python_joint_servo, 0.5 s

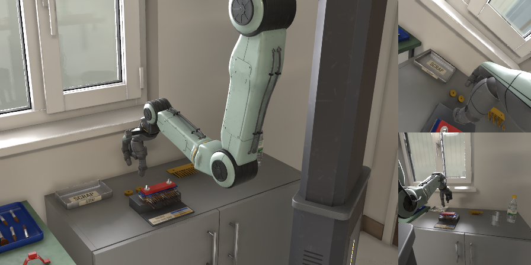R joints 23 4 102 -3 -68 4, 570 -197 931, 0 0 -100, 89 -45 1, 44, tips 20 12 147, 19 97 145, 8 53 90, -13 48 79. Torso joints 795. Base. Camera -319 1050 1653, 43 -83 -36, -88 -47 2
arm.servo_j([0.401, 0.064, 1.777, -0.047, -1.190, 0.073])
arm.gripper.move(0.044)
arm.move_thumb(0.020, 0.012, 0.147)
arm.move_index(0.019, 0.097, 0.145)
arm.move_middle(0.008, 0.053, 0.090)
arm.move_ring(-0.013, 0.048, 0.079)
torso.move(0.795)
base.move(0.000, 0.000, 0.000)

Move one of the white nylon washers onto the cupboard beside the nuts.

arm.servo_j([0.396, -0.114, 1.892, -0.051, -1.133, 0.082])
arm.gripper.move(0.018)
arm.move_thumb(0.022, 0.031, 0.129)
arm.move_index(0.023, 0.079, 0.131)
arm.move_ring(-0.013, 0.048, 0.080)
